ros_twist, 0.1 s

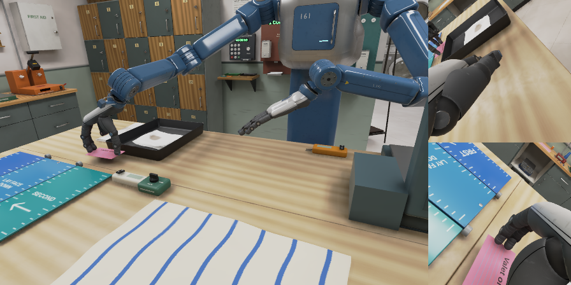R 852 -642 51, 0 -2 -100, 11 -99 2, 98, tips 21 5 176, 33 123 178, 9 126 178, -14 59 81, -31 59 73. L 554 -39 60, 0 -1 -100, -10 100 -1, 42, tips 79 -147 105, 38 -204 137, 7 -218 145, -25 -206 138, -56 -174 120. Camera 1476 151 417, -83 -42 -37, -44 90 -4

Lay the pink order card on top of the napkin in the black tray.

right_twist: {linear: {x: -0.040, y: 0.008, z: 0.145}, angular: {x: 0.00, y: 0.00, z: 0.00}}
right_gripper: {position: 0.083}
right_thumb: {thumb_x: 0.000, thumb_y: 0.000, thumb_z: 0.000}
right_index: {index_x: 0.000, index_y: 0.000, index_z: 0.000}
right_middle: {middle_x: 0.000, middle_y: 0.000, middle_z: 0.000}
right_ring: {ring_x: 0.000, ring_y: 0.000, ring_z: 0.000}
right_little: {little_x: 0.000, little_y: 0.000, little_z: 0.000}
left_twist: {linear: {x: 0.000, y: 0.000, z: 0.000}, angular: {x: 0.00, y: 0.00, z: 0.00}}
left_gripper: {position: 0.042}
left_thumb: {thumb_x: 0.000, thumb_y: 0.000, thumb_z: 0.000}
left_index: {index_x: 0.000, index_y: 0.000, index_z: 0.000}
left_middle: {middle_x: 0.000, middle_y: 0.000, middle_z: 0.000}
left_ring: {ring_x: 0.000, ring_y: 0.000, ring_z: 0.000}
left_little: {little_x: 0.000, little_y: 0.000, little_z: 0.000}
